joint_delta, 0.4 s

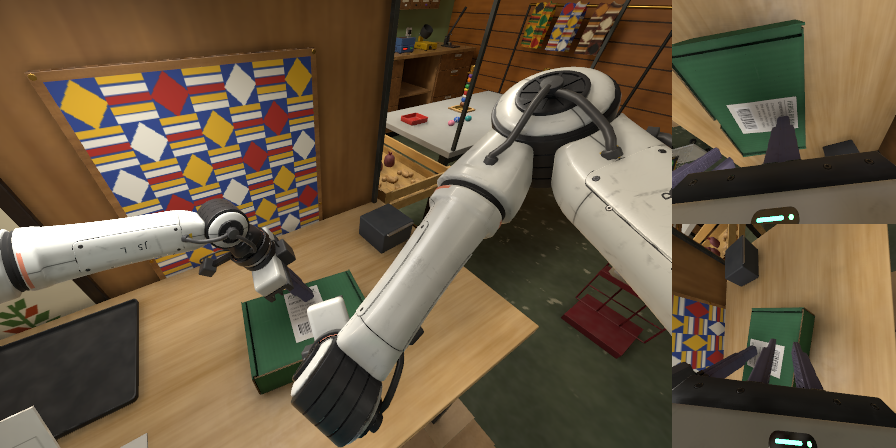R joints 103 8 -122 130 -125 90 35, 391 -82 908, 60 -17 -78, -80 -13 -59, 30. L joints 86 20 -103 84 -83 51 -22, 506 -31 873, 7 -42 -90, 99 15 1, 0. Torso joints 385. Base. Camera 151 -18 1364, 75 -17 -64, -22 -98 0

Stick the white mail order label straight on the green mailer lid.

R578682493543562416333500 L495497497493498498497500 B500500500
